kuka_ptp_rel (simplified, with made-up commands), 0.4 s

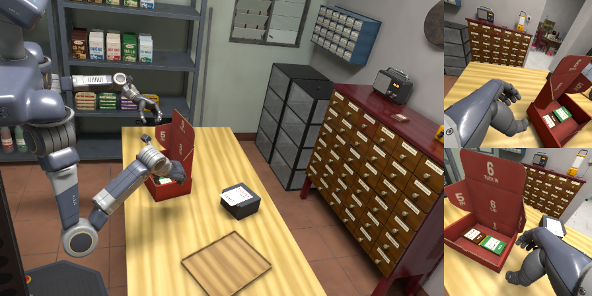R joints 68 27 -68 115 43 -80 22, 453 -151 961, -3 43 -90, 100 8 0, 61, tips 15 8 124, 21 85 126, 4 85 125, -13 85 122, -28 87 109. L joints 71 63 -83 80 112 -55 1, 536 235 999, -10 -76 -64, -99 13 0, 45, tips 15 -17 124, 21 -76 125, 4 -77 125, -13 -77 122, -27 -79 109. Torso joints 620. Base. Camera 23 -1070 1727, 50 70 -51, 85 -50 15

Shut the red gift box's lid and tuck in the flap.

R: PTP_REL {A1 -5.09, A2 10.02, A3 12.55, A4 -21.11, A5 27.68, A6 4.12, A7 -10.52}
R: GRIP(61.7)
L: PTP_REL {A1 -6.62, A2 -1.63, A3 3.51, A4 -7.76, A5 3.28, A6 -0.71, A7 -2.46}
L: GRIP(44.9)
